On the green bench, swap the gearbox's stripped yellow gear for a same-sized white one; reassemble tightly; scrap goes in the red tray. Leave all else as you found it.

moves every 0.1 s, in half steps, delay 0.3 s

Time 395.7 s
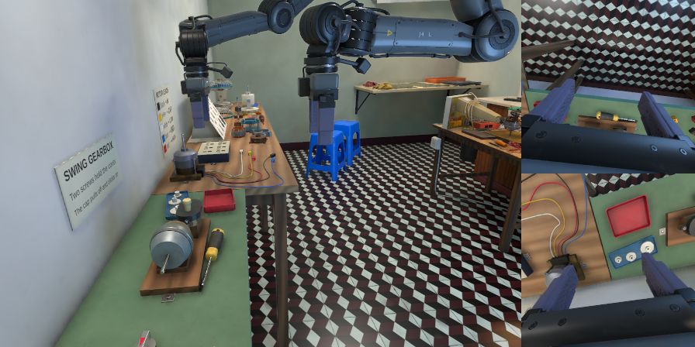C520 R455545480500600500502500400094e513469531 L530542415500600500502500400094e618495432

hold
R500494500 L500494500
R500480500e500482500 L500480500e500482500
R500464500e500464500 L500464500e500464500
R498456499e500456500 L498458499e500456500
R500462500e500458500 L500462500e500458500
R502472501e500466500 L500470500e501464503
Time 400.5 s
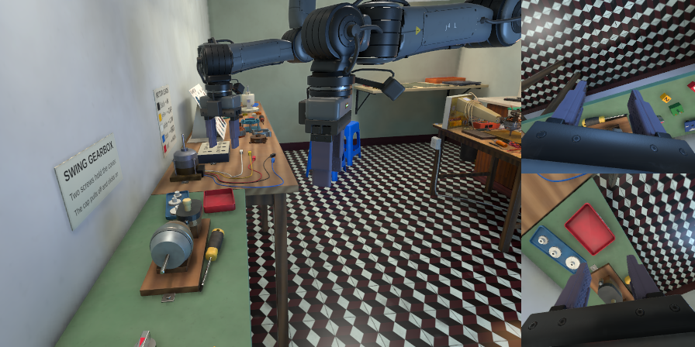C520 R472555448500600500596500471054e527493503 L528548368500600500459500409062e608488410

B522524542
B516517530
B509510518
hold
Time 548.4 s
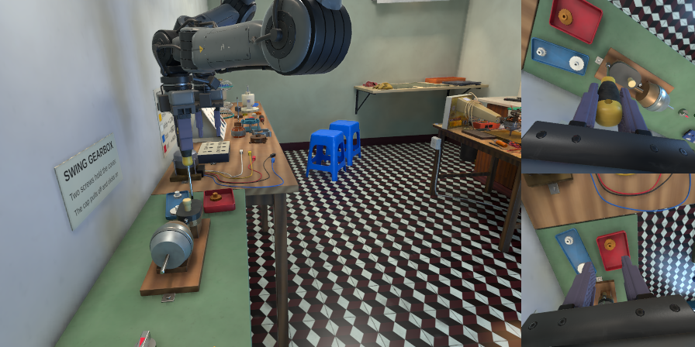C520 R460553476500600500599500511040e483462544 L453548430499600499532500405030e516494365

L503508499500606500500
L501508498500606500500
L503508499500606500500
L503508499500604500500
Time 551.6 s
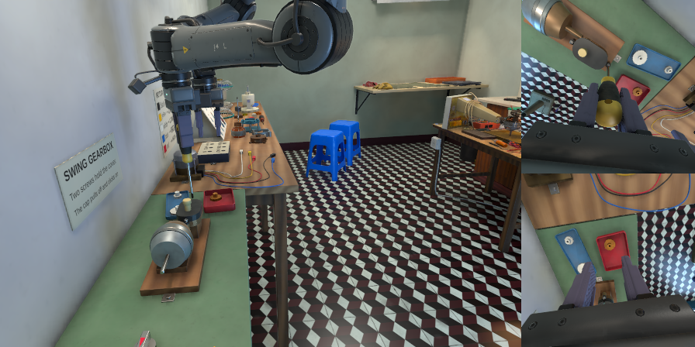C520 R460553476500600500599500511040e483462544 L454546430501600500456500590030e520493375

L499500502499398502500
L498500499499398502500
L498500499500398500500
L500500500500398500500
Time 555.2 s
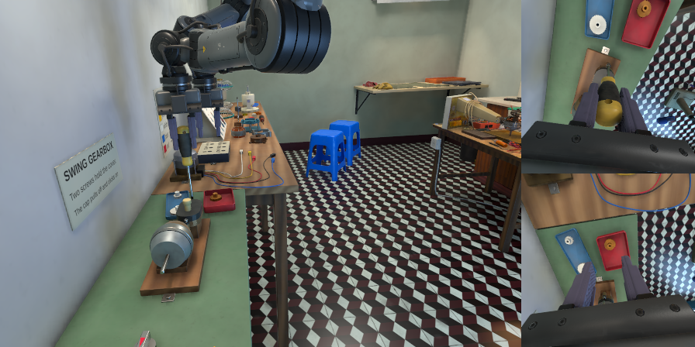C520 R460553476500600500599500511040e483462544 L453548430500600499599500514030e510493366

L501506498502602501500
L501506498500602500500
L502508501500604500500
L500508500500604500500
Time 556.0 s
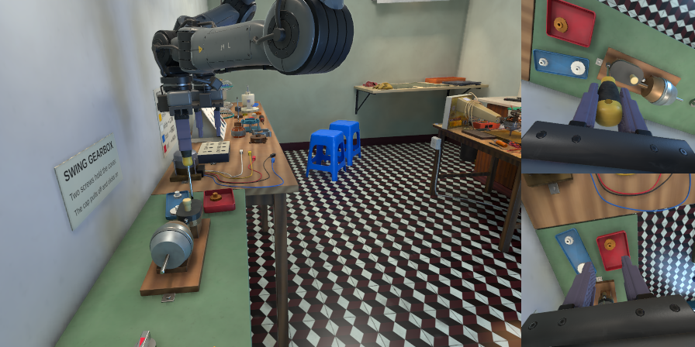C520 R460553476500600500599500511040e483462544 L453548430499600499527500404030e517494365

L501508498500598500500
L503508499500564500500
hold
hold
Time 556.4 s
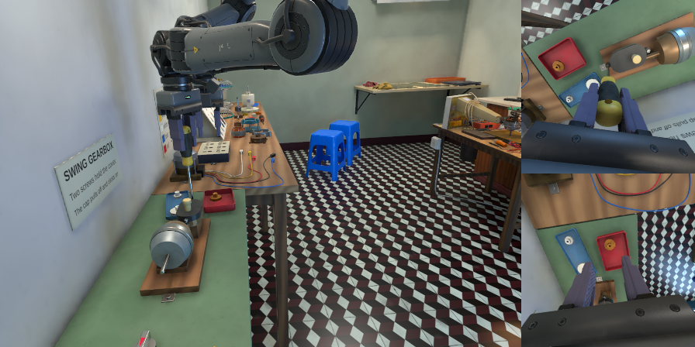C520 R460553476500600500599500511040e483462544 L453548430499600500446500416030e519494367

L501508498500506500500
hold
hold
L503494499
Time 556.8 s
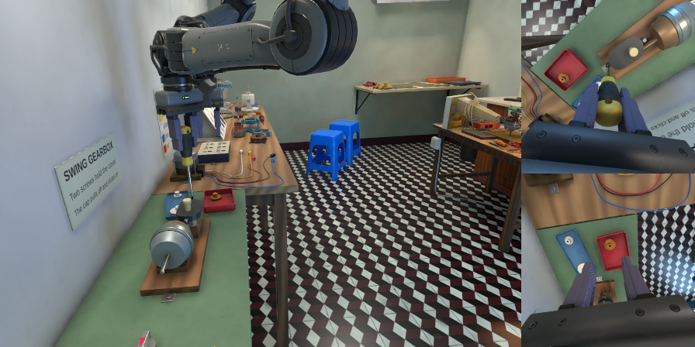C520 R460553476500600500599500511040e483462544 L453548430499600500432500427030e519494367

L503482499
L500474500
L498468499
L492464491499498497500
L489484475500490500500
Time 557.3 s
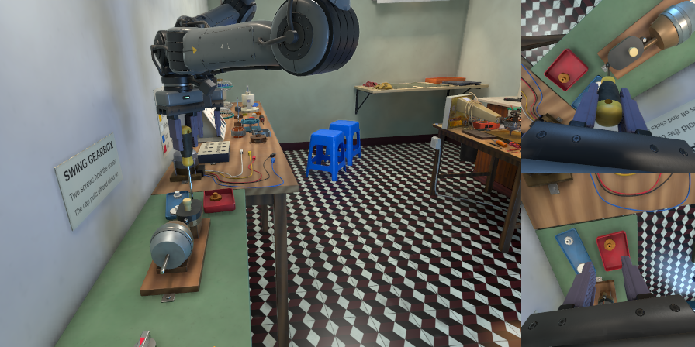C520 R460553476500600500599500511040e483462544 L454548430498600501431499427030e519494367

L480492454500480500500
L476498438498474499500
L483500430498470499500
L493502429500468500500
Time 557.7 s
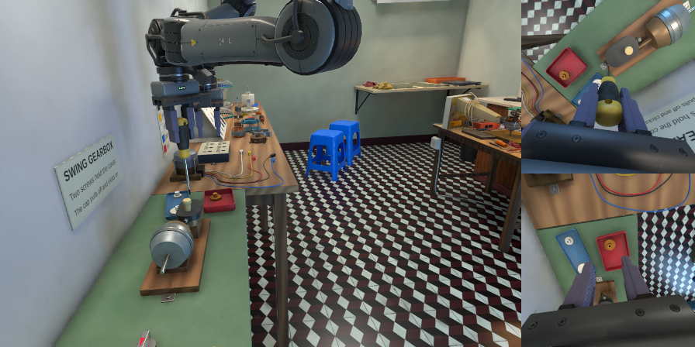C520 R460553476500600500599500511040e483462544 L452543427499600501433500426030e521494368

L512500435500470500500
L528498447499472502500
L533498464499478502500
L526498478500488500500
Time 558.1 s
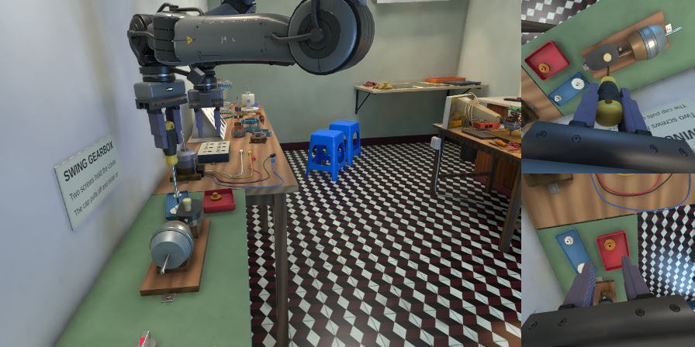C520 R460553476500600500599500511040e483462544 L449543413500600501451500413030e526493365

L511498493500494500500
L503500499
hold
L500500500
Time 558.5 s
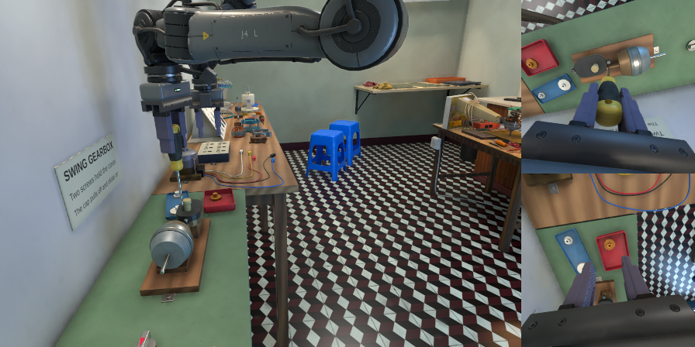C520 R460553476500600500599500511040e483462544 L455542404499600500466500406030e534492359

R500500500500498500512 L500502500500502500500
R499500497501496503500 L500516500501510498500
R498500492500492507500 L500528500501516498500
R499498486502482513500 L500526500
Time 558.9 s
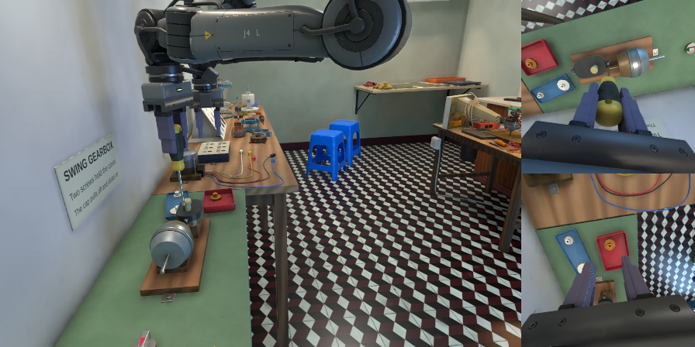C520 R460553476500600500599500511040e483462544 L455542404499600500467500406030e534492358

R499498478503476518500 L500518500500504500500
R499498474503472523500 L500514500
R496496475502470524500 L500510500500508500500
R496496475500470523500 L502508501499544502500
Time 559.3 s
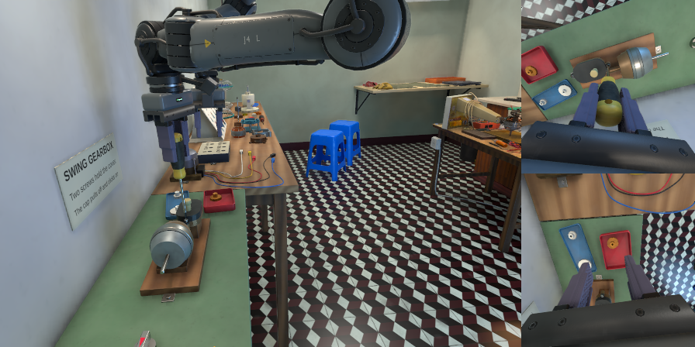C520 R460552475495600500598505519048e483462544 L455547404500600501460500408030e534492359

R497496473501472522500 L502508501500584500500
R497496473503472523500 L502508501500600500500
R498494471502470524500 L501508498500604500500
R499494474502470524500 L501508498502604501500
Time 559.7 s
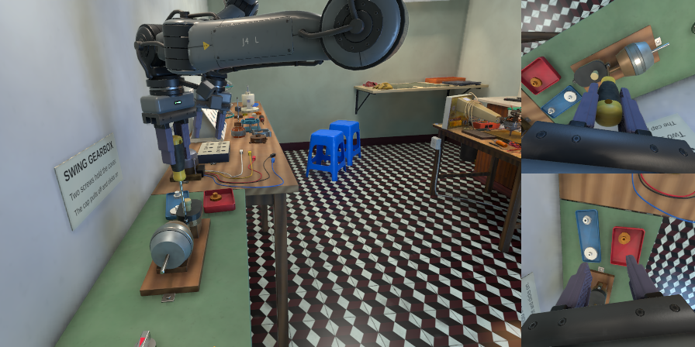C520 R459552468476597499588523542052e485462545 L455548404500600500439500421030e534492360

R497494473500470523500 L503508499502606501500
R495494472500470523500 L503508499500606500500
R496496475502472524500e425490442 L501508498500606500500
R499496474502472524500e446508438 L501508498500604500500
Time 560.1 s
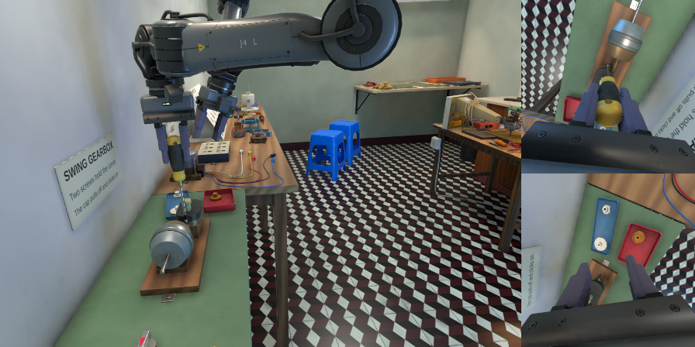C520 R459551462460592493571535561052e478457545 L455548404500600501401501487030e534492365

R500494472503472523500e468522440 L503508499501604503500
R498494471502472524500e488532449 L503508499501606503500
R498494471502470524500e507538465 L501508498500606500500
R499494474503472523500e518536478 L500508500500604500500e490502506
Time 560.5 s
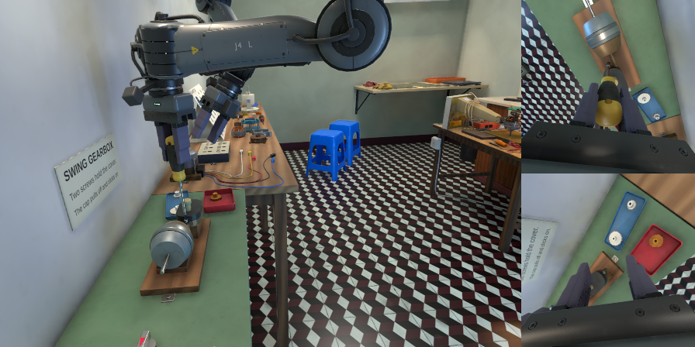C520 R459550456449585485552544573052e464455534 L455548404501600501415501553030e533493371

R501494475503476523500e521530487 L501508498500606500500e495502488
R500496479502480517500e520522493 L501508498502606501500e497502482
R500498488501488510500e515514502 L501508498502598501500e497502485
R499498495500494504500 L500508500499560502500
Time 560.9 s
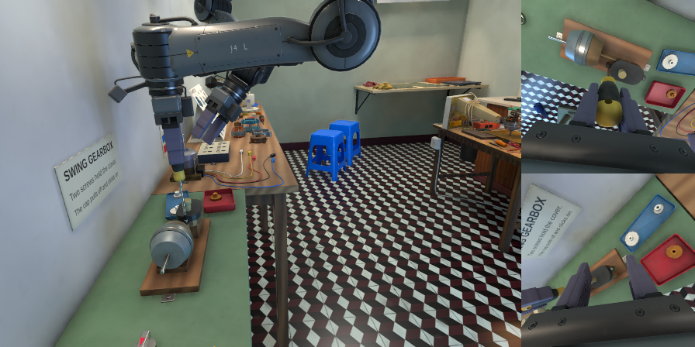C520 R458549450438574473523550584052e464462526 L455548404501600500488501599030e531492377

L500508500499522502500
R500500500 L501508498
hold
hold
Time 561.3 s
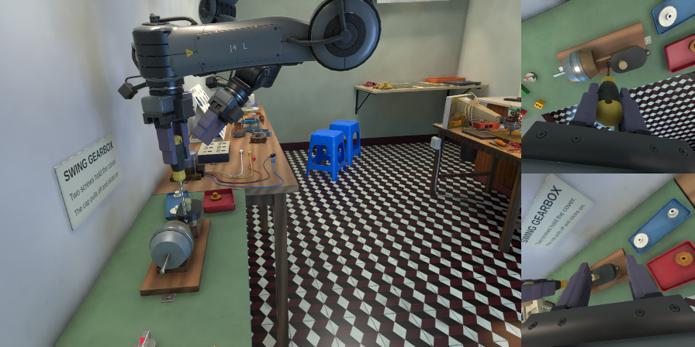C520 R459548447436570468513551585052e467465526 L455548404501600499544500590030e530492376

hold
R501500498501496503500e506504501 L500496500
R500498496502490508500e513508505 L501488498502492501500
R501496491502484513500e518510508 L501488498502456501500
R499496486502478517500e523510511 L500496500500418500500
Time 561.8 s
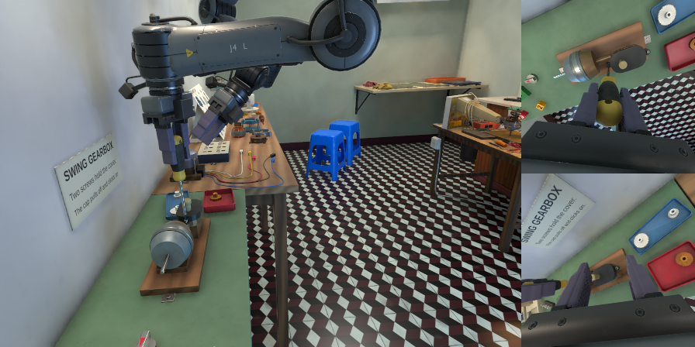C520 R459548447436570468513551585052e467465526 L455548404501600499544500590030e531492376

R501496482501474522500e522508513 L500500500498400499500
R501496482501472522500e521506512 L500500500500398500500
R501496482503472523500e520504514 L500500500500398500500
R503496483503472523500e520504514 L500500500500398500500
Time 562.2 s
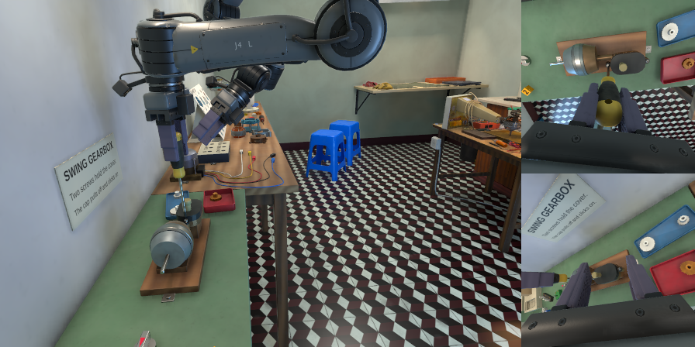C520 R459547445434564461498550587052e470467528 L455546404501600500513500599030e533492375

R503496483501472522500e515502513 L500500500500398500500
R504496481502472520500e513500514 L500500500500398500500
R501496482501472522500e513498514 L500500500500398500500
R503496483501472522500e512498511 L499500502500396500500
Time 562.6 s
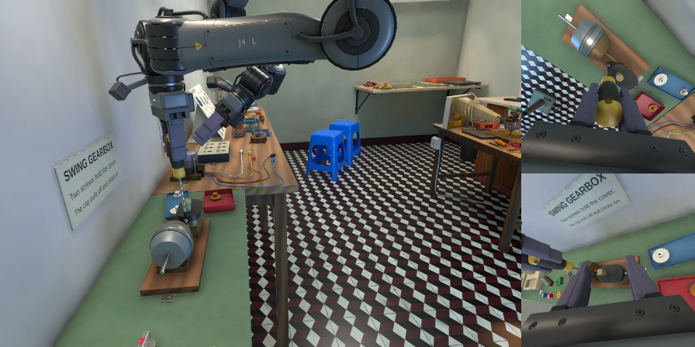C520 R459546441433554448471545584052e475468530 L455546404501600501439500579030e534492369

R505496484503472523500e510498510 L500500500500398500500
R506496482503472523500e507498511 L498500499500398500500
R504496481501472522500e506496510 L500500500500398500500
R503496483501472522500e504494509 L500500500500398500500
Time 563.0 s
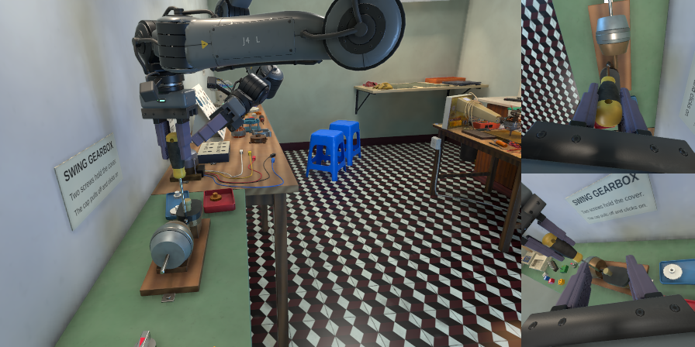C520 R460546437438544435447538576052e478468533 L455546404500600501401500513030e535492364

R505496484502472520500e502494508 L500500500500398500500
R506498485504472521500e502494508 L498502499500398500500
R505496484503472523500e501496505 L500502500500396500500
R506498482501472522500e498496503 L500500500500396500500
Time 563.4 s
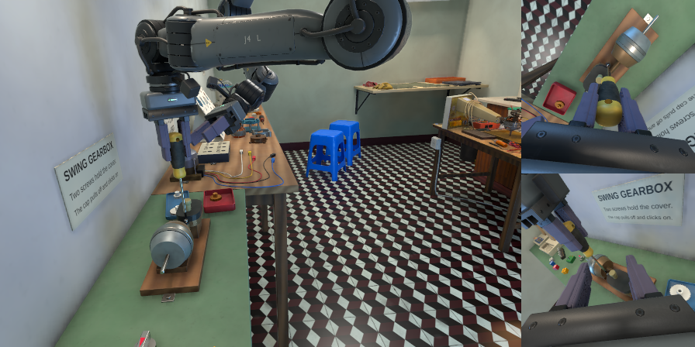C520 R460545434445536425429527565052e479468535 L455546404500600501415500447030e534492358

R505498484502472520500e498496503 L500500500500398500500
R505496487502474520500e498494503 L500500500501398498500
R503498490501482514500e498496503 L500500500501398498500
R503500495502488508500e499500502 L500500500498398499500
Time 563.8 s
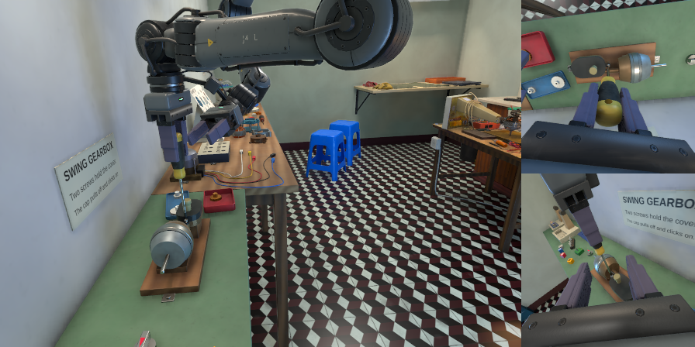C520 R462544430459529414412511546052e479467536 L455546404499600500488500401030e531492354

R502500497 L500500500498398499500
R501498498499498502500 L500500500500398500500
L500500500500398500500
R500500500 L500500500500398500500
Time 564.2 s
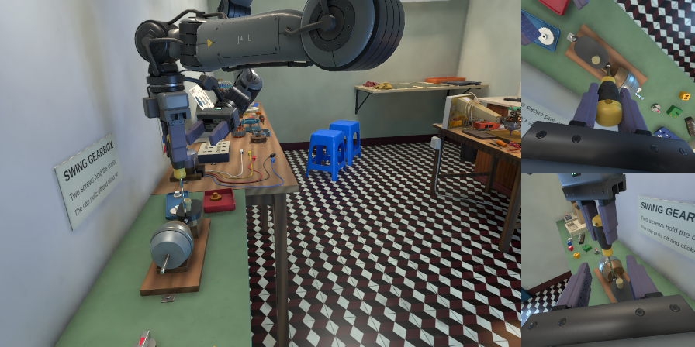C520 R463544427468526409406500533052e479466537 L455547404500600500553500415030e527493351

L500500500500398500500
L500500500500396500500
L500500500500396500500
L500500500498398499500
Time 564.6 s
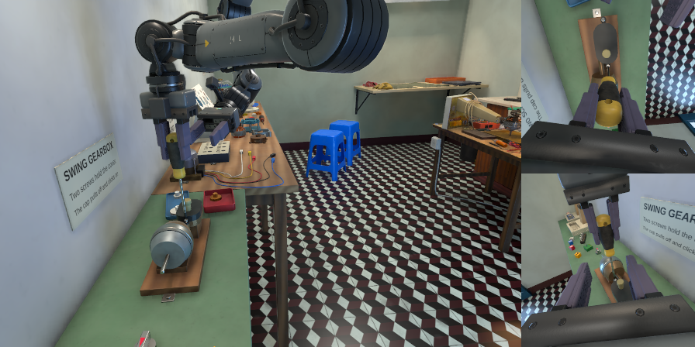C520 R463544427469526408405499531052e479466537 L455546404500600500598500478030e521492350

L500502500498398499500
L500502500500406500500e488498500
L500504500500442500500
L500508500500480500500
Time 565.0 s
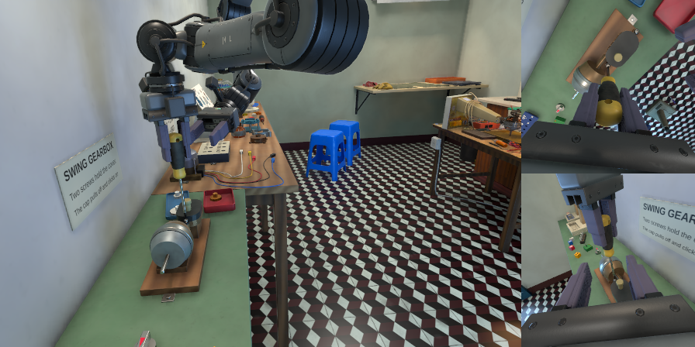C520 R463544427469526408405499532052e479466537 L455547404501600500578500562030e515492348

L498510499
L500510500500508500500
L500508500500544500500
L500508500499582502500
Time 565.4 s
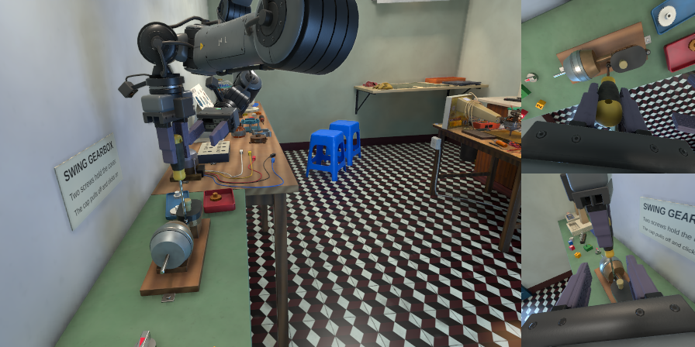C520 R463544427469526408405499532052e479466537 L455548404501600500543500590030e514492349

L503508499501602503500
L501508498502606501500
L500508500500606500500
L500508500500606500500
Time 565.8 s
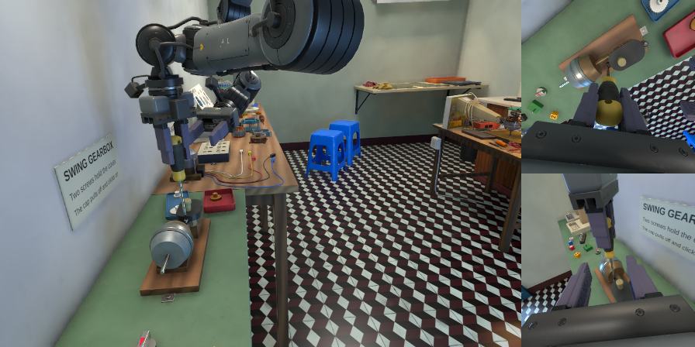C520 R463544427469526408405499532052e479466537 L455548404501600499569500573030e516492350

L501508498502606501500
L503508499501604503500
L503508499501604503500
R500500500 L500508500500606500500
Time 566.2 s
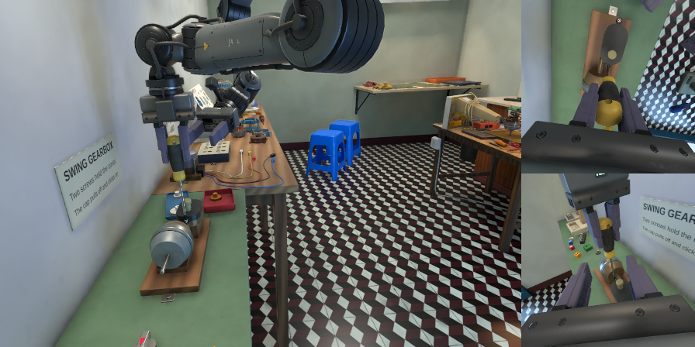C520 R463544427469526408405499532052e479466537 L455548404501600499600499502030e522493351

L500508500500606500500
L501508498500606500500
L503508499501606503500
L503508499500606500500
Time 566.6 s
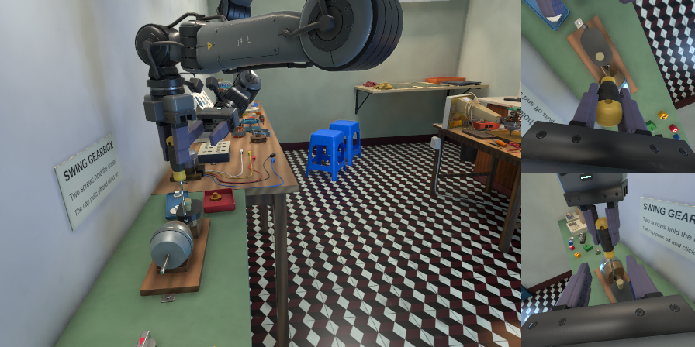C520 R463544427469526408405499532052e479466537 L455548404500600499573500431030e528492352

L500508500500604500500
L500508500500604500500
L503508499499606502500
L503508499501606503500
